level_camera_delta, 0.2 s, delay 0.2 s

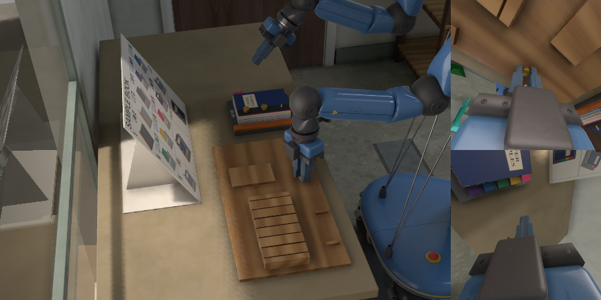R 46 1000 1603, -63 76 -15, -76 -64 -11, 0. L 143 1085 1189, 0 100 0, -58 0 81, 16. Base. Camera 1109, -3 64 77, 100 5 0

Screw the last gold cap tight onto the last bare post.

R500500500 L498487504500487501484 B500500500
